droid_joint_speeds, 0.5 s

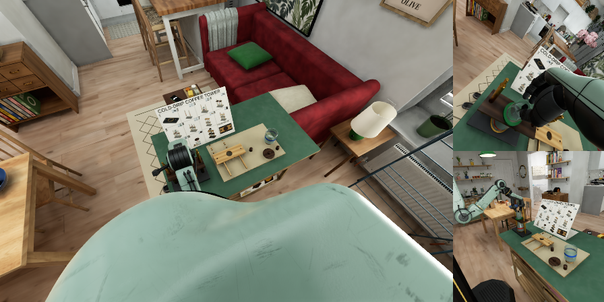R joints 15 -4 129 -1 -87 0, 508 -95 233, 1 -2 -100, 97 -25 2, 25, tips 19 35 148, 31 79 150, 8 79 150, -13 48 79. Torso joints 839. Camera 84 -40 953, 40 -30 -86, -60 -80 0

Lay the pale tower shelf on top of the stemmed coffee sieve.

[0.00, 0.04, 0.06, 0.00, -0.10, 0.00, 0.84, 0.001, 0.004, 0.001, -0.002, -0.004, -0.001, 0.000, -0.003, -0.002, 0.000, 0.000, -0.002, 0.000]
